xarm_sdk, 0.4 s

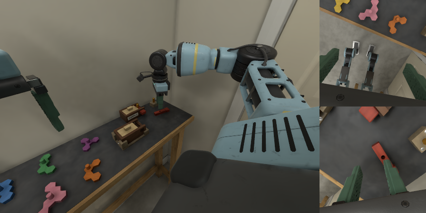R 484 -477 76, 1 0 -100, 74 -67 1, 37. L 431 -34 250, 0 0 -100, 0 -100 0, 110. Base. Camera 190 -72 393, 49 -68 -55, -81 -59 0
right.set_servo_cartesian([483.9, -477.2, 76.3, 179.7, -0.1, 47.7])
right.set_gripper_position(286)
left.set_servo_cartesian([431.1, -34.3, 250.4, 179.9, 0.0, 0.1])
left.set_gripper_position(850)
base.move(0.0, 0.0, 0.0)

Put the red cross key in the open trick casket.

right.set_servo_cartesian([478.7, -531.8, 56.9, 179.6, -0.2, 64.6])
right.set_gripper_position(309)
left.set_servo_cartesian([431.0, -34.3, 250.4, 180.0, 0.0, 0.1])
base.move(0.0, 0.1, 0.0)
